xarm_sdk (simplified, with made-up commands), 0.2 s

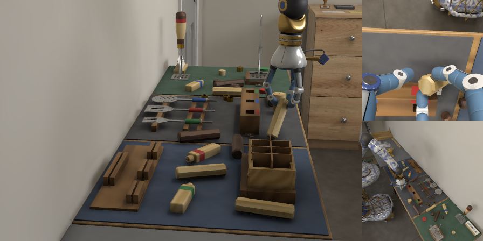R 358 -334 87, 2 3 -100, 45 89 3, 31, tips 0 -22 145, 20 11 146, -22 12 146. Base. Camera 455 1135 512, 12 -94 -32, -99 -12 0
arm.set_servo_cartesian([357.7, -334.4, 87.4, 178.1, 0.1, 152.9])
arm.set_gripper_position(184)
arm.move_thumb(0.0, -22.1, 145.4)
arm.move_index(20.3, 11.3, 146.1)
arm.move_middle(-21.9, 11.9, 146.4)
base.move(0.0, 0.0, 0.0)

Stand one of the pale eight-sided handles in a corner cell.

arm.set_servo_cartesian([361.8, -325.5, 125.4, 176.6, -0.2, 152.9])
arm.set_gripper_position(165)
arm.move_thumb(0.0, -21.8, 145.3)
arm.move_index(17.9, 10.8, 145.4)
arm.move_middle(-19.3, 11.3, 145.6)
base.move(-0.1, 0.0, 0.0)
